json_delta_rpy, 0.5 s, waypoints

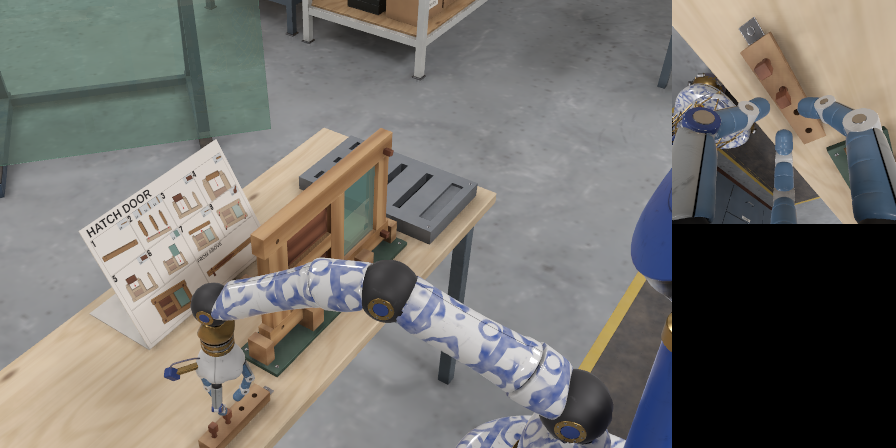R 652 160 54, 1 0 -100, 47 -88 0, 30, tips 0 -23 146, 20 12 147, -20 12 147. Base. Camera -73 875 1286, 43 -65 -63, -84 -55 0

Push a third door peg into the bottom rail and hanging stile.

{"arm": {"position": {"x": 0.3, "y": -0.4, "z": -33.4}, "grip": 0.15, "thumb": {"thumb_x": 0.0, "thumb_y": 4.0, "thumb_z": 0.0}, "index": {"index_x": -4.0, "index_y": -3.0, "index_z": 0.0}, "middle": {"middle_x": 5.0, "middle_y": -3.0, "middle_z": -1.0}}, "base": {"forward": -0.2, "left": 0.0, "turn_left": 0.0}}
